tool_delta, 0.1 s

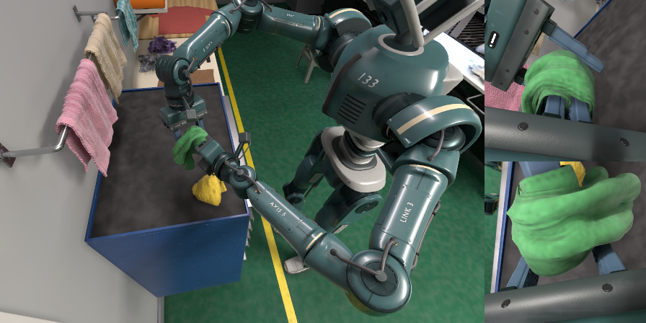R -124 524 480, 10 98 -14, -77 -1 -64, 56. L -108 499 461, -64 16 75, 36 93 11, 4. Base. Camera 1639, 3 79 62, 100 -4 0

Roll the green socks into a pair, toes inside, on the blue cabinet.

R500500500500500500496 L500500500500500500499 B500500500
